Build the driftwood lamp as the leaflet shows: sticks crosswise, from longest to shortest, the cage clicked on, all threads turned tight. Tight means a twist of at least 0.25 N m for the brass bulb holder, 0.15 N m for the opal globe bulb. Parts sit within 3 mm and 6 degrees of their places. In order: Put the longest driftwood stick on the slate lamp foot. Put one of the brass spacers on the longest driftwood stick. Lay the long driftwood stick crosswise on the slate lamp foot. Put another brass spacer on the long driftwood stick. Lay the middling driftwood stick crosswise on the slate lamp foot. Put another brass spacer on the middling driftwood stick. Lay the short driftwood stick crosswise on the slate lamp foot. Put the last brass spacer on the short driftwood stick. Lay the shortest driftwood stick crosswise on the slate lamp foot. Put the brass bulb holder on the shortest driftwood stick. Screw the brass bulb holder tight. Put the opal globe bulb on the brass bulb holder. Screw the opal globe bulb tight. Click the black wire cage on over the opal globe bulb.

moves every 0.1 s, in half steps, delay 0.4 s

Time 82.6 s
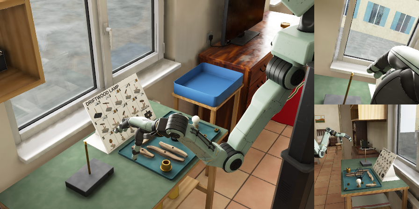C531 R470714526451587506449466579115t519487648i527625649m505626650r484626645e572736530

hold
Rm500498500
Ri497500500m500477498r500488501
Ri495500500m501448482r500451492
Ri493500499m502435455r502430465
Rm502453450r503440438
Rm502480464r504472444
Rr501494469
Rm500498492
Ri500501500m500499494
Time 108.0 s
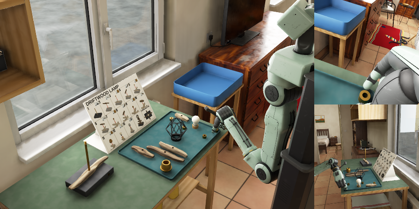C531 R583792659472593524562498578016t520533649i520584651m508552590r486549580e625773551

Rt500504500i500496499
Rt500504500
Rt500504500
Rt500504500i500497500
Rt499504500i499498500
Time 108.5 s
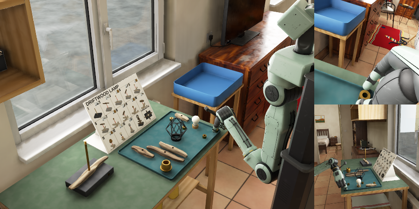C531 R583792659472593524562498578008t520541649i521583651m508552590r486549580e625773550

Rt499504500
Rt500504500
Rt500503499i500493499m500500499r500500499
Rt501507497i501487497m500500497r500500497
Rt501512494i502481495m500499496r500500496
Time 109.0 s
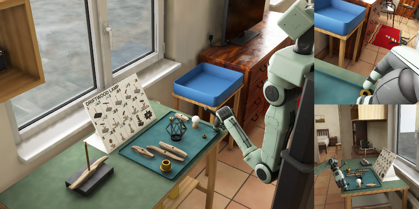C531 R583792659472593524562498579003t520546649i520584651m508552590r486549580e625773550

Rt501512495m500500496
Rt501510496m500500496r500500497
Rm500500496r500500497
Rt499502499i502487497m500500496r500500497
Rt499500500i502489498m500500496r500501497
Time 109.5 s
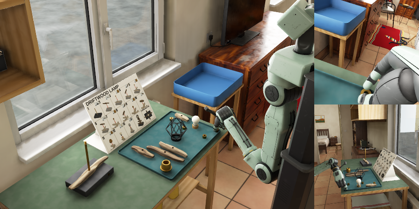C531 R583792659472593524562498579000t520551647i520583650m508552587r486549577e625773550

Rt498499501i501488498r500501497
Rt498500500i501487497m500501498
R495512496i501489498
R497502495t499500500i501496499m500500501r500500501
R501490493t500499500i501500500
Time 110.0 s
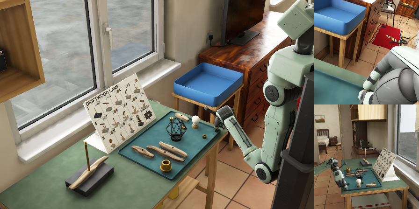C531 R583792659472593524562499579000t523556645i521583650m508552580r486549572e625773551

R515470482i500501500
R530456472t501499500i500501500
R533466472t499488502i499504500m500500504r500499503
R524482482t498478503i499506500m500500506r500499505
R512492493t498479503i499504500m500500507r500499506
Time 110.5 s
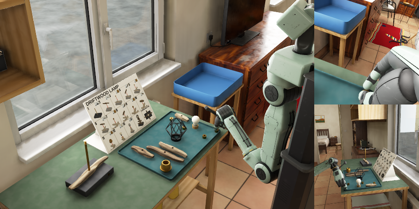C531 R583791658472593522562500579000t522556645i521583650m508552580r486550572e625773551

Rt498485501i499501499m500500503
Ri500498500m500500503r500500503
Ri500497499
R500502500i500497500
R495504503500506500500t500499501i500497500
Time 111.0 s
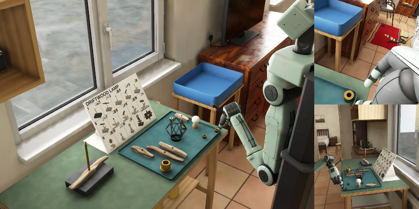C531 R589784653471593522562500579014t521537648i520589650m508552586r486548577e627772547

R491506508500512500500i500497500
R483512514500520500500i500497500
R477516520500528500500
R475518521500528500500
R479520519500524500500
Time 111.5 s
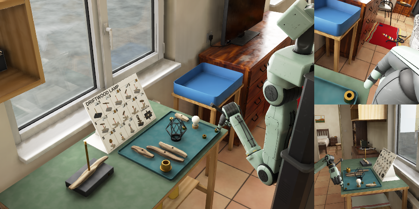C531 R589784653472593523563500578020t519530648i520586650m508552589r486548580e627772547

R486520512500516500500
R493520504
R493512495
R488504491500500500500
R482502489
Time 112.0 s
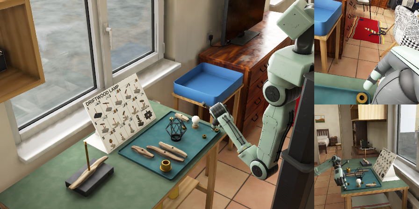C531 R583790658478593529580500560019t519530649i520583650m508552589r486548580e621773556

R481500487
R481500487
R484500488
R496500497
R507500505
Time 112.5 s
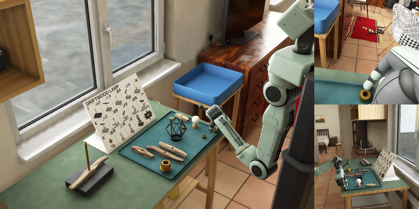C531 R580792657479593530581500559019t519530649i520583650m508552589r486548580e621773557

R507500505
hold
hold
hold
R504508503
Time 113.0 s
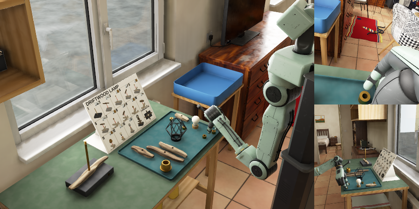C531 R579792656479593530581500559019t519530649i520583650m508552589r486548580e621773557

R506514503t500503500i500498500
R505512502t500506500i500495500
R501508502
Rt500505500i500495500
Rt500505500i501495500
Rt500505500i501495500
